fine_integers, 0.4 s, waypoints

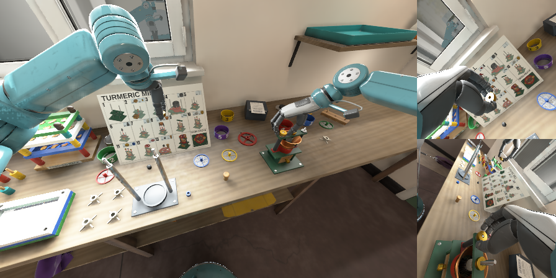R 556 -282 175, 0 0 -100, 26 97 1, 26, tips 15 27 125, 24 68 125, 6 67 125. L 526 147 283, 1 0 -100, -97 -26 -1, 19, tips 15 -28 124, 24 -62 126, 6 -62 126. Base. Head 0 45. Camera 165 0 524, 71 0 -71, 0 -100 0
55583,-28179,17505,4089,31129,77,2609,1517,2662,12478,2415,6822,12517,637,6718,12545,52561,14679,28259,-24901,19045,-83,1890,1474,-2802,12411,2352,-6185,12553,627,-6197,12584,0,0,0,6,7848

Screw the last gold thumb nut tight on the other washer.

55585,-28170,17509,4087,31128,78,1707,1522,2805,12484,2416,6067,12521,637,5802,12555,52559,14672,28271,-24900,19046,-83,415,1520,-3497,12240,2334,-5914,12449,650,-5754,12422,-10,8,2,11,7851
